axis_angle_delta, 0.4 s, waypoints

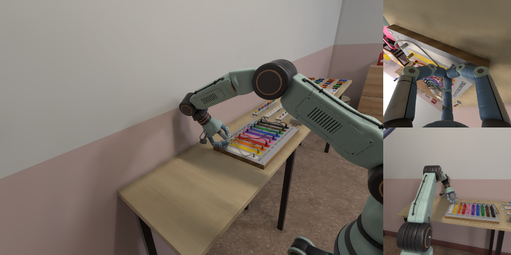R 498 -53 43, -43 -42 -80, 87 -43 -24, 5, tips 0 -11 133, 7 4 132, -10 7 133. Base. Camera 53 584 495, 66 -62 -42, -72 -69 -9

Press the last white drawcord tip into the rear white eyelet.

position: 0.0 0.0 -0.5; rotation: 0.37 0.84 -0.40 0.1; gripper: 0.0; thumb: 0.0 0.7 -0.6; index: 0.0 0.0 0.1; middle: 0.7 -0.9 -0.8
base: 0.0 0.0 0.0
